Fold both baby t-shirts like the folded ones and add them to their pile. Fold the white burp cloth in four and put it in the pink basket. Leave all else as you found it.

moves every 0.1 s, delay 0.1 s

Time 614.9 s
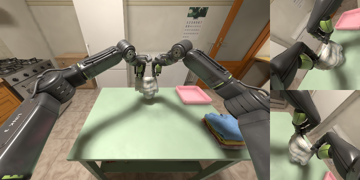C536 R530565383494599512455487588000t512550621i522550626m504561625r487549622l472551609e591552304 L508565383506599513447514416000t515460625i521447626m505447624r487453621l472451610e433541313

hold
hold
hold
hold
hold
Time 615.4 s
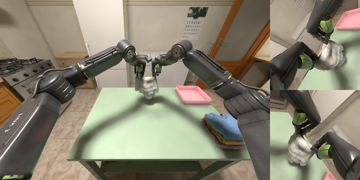C535 R530565383495599513455486588000t512550621i522550626m504561625r487549622l472551609e590552304 L508565384505599513448514416000t515460625i521447626m505447624r487453621l472451610e433541314

hold
hold
hold
hold
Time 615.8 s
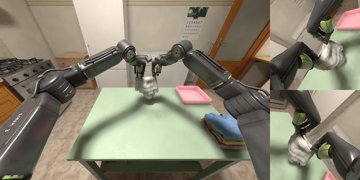C536 R530565383495599513455486588000t512550621i522550626m504561625r487549622l472551609e590552304 L508565384505599513448514416000t515460625i521447626m505447624r487453621l472451610e433541314

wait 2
R500499499500500498500 L499501498500500497500
R500499499500500497500 L499504498500500494500
R499499499500500495500 L499507499500500491500
R498499499500500494500 L499509499501500488500
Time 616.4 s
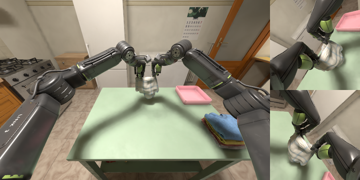C535 R530565383497599513455487588000t512550621i522550626m504561625r487549622l472551609e590552304 L509566384509599513448516416000t515460625i521447626m505447624r487453621l472451610e432543314

R498499500500500494500e494492502 L500511498500500487500
R499499499500500493500 L500510498500500486500
R499498499500500493500 L501510498500501486500e486518498
R499499499500499493500 L501510498500501486500
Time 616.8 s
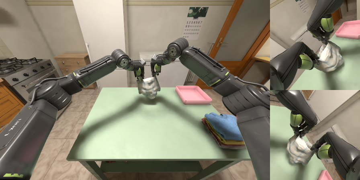C536 R530565383506599513454491588000t512551620i522550626m504561625r487549622l472551609e588548305 L510570384527595514452526416000t515460625i521447626m505447624r487453621l472451610e425551313

R498499499500499494500 L502510499500500487500
R499499498500500494500t508529482 L502510499500500487500
R499499498500500493500 L503509499500500487500
R498499499500500493500 L503509498500500487500
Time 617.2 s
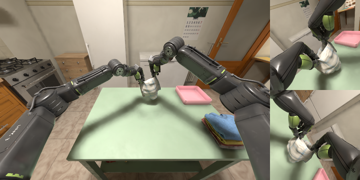C536 R530565383515598512453496588000t512551620i522550626m504561625r487549622l472551609e585546306 L511575384545588513458535416000t515460625i521447626m505447624r487453621l472451610e420559312

R498498499500500493500l501499500 L503509498500500487500
R499498499500500494500 L504509499500500487500
R499499499500500494500 L505509499501500487500
R499499498500500493500 L506509499501500487500
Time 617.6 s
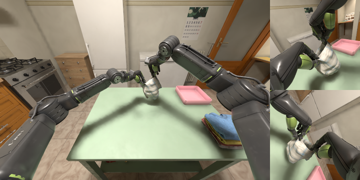C536 R530565384525596513453501588000t512552621i522550626m504561625r487549622l473551609e582544307 L513578384561578513465542416000t515460625i521447626m505447624r487453621l472451610e418568310

R499499498501500493500 L506508499500500487500
R499498499501500493500r500499500 L506508499500500487500
R499499499500500494500 L507507499500500486500
R499499499500500494500 L507507498500500487500
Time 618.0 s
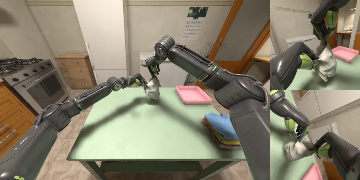C535 R530565383534593513453505588000t512552620i522550625m504561625r487549622l473550609e579542307 L516582384575564514474548416000t515460625i521447626m505446624r487453621l472451610e418577308

R499499499500500495500 L506505498500500490500
R499499498500500496500 L505503498500500493500
L503501499500500496500
Ri496476487
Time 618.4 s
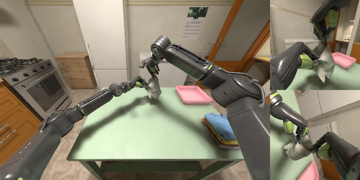C536 R530565383541590513454508588000t512552620i522549625m504561625r487548622l473550609e577541308 L519584384584552514482552416000t515460625i521447626m505446624r487453621l472451610e419583306

hold
hold
Rm500488495
hold
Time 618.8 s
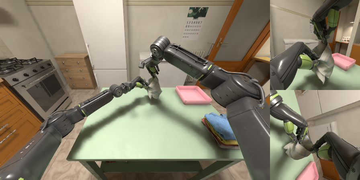C535 R530565383542590513454509588000t512552620i522549625m504561625r487548622l473550609e577541308 L520584384585551514482552416000t515460625i521447626m505446624r487453621l472451610e420584306

L500498497
Rt509529481
Rt508525484
Ri497483490
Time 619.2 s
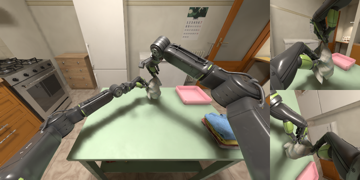C536 R530565383541590513454509588000t512556619i521542623m503561625r487548622l473550609e577541308 L519584384585551514482552416000t515460625i521447626m505446624r487453621l472451610e420584306

hold
R500499499
hold
hold
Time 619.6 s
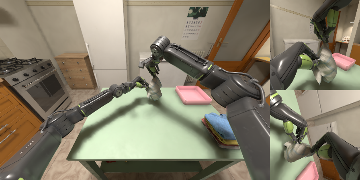C535 R530565383541590513454509588000t511556619i521542623m503561625r487548622l473550609e577541308 L519584384585551514482552416000t515460625i521447626m505446624r487453621l472451610e420584306

hold
hold
hold
hold
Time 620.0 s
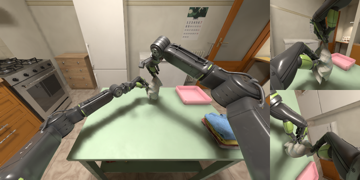C535 R530565383541590513454509588000t511556619i521542623m503561625r487548622l473550609e577541308 L520584384585551514482552416000t515460625i521447626m505446624r487453621l472451610e420584306

hold
hold
hold
hold
